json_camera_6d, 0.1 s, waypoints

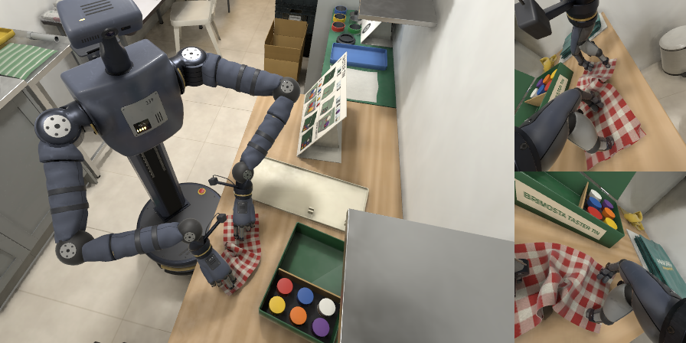R -113 341 973, 0 59 80, 68 59 -44, 61, tips 15 8 124, 23 84 125, 7 84 125, -10 40 66, -21 39 60. L -62 203 1075, 1 60 80, 1 -80 60, 60, tips 15 -9 124, 24 -85 126, 6 -84 125, -10 -40 66, -21 -39 59. Base. Camera 1002, 0 -59 -81
{"right": {"position": [-0.113, 0.341, 0.973], "rotation": [0.731, -0.551, 0.403, 0.683, 0.587, -0.435], "gripper": 0.061, "thumb": [0.015, 0.008, 0.124], "index": [0.023, 0.084, 0.125], "middle": [0.007, 0.084, 0.125], "ring": [-0.010, 0.040, 0.066], "little": [-0.021, 0.039, 0.060]}, "left": {"position": [-0.062, 0.203, 1.075], "rotation": [-1.000, -0.001, 0.008, 0.006, -0.802, 0.597], "gripper": 0.060, "thumb": [0.015, -0.009, 0.124], "index": [0.024, -0.085, 0.126], "middle": [0.006, -0.084, 0.125], "ring": [-0.010, -0.040, 0.066], "little": [-0.021, -0.039, 0.059]}, "base": [0.000, 0.000, 0.000]}

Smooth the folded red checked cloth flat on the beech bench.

{"right": {"position": [-0.114, 0.355, 0.965], "rotation": [0.628, -0.628, 0.460, 0.778, 0.505, -0.375], "gripper": 0.061, "thumb": [0.015, 0.009, 0.125], "index": [0.023, 0.084, 0.125], "middle": [0.006, 0.086, 0.126], "ring": [-0.010, 0.040, 0.066], "little": [-0.021, 0.039, 0.060]}, "left": {"position": [-0.058, 0.203, 1.077], "rotation": [-0.998, -0.051, 0.044, 0.067, -0.806, 0.589], "gripper": 0.060, "thumb": [0.015, -0.009, 0.124], "index": [0.024, -0.084, 0.125], "middle": [0.006, -0.084, 0.125], "ring": [-0.010, -0.041, 0.065], "little": [-0.021, -0.040, 0.059]}, "base": [0.000, 0.000, 0.000]}
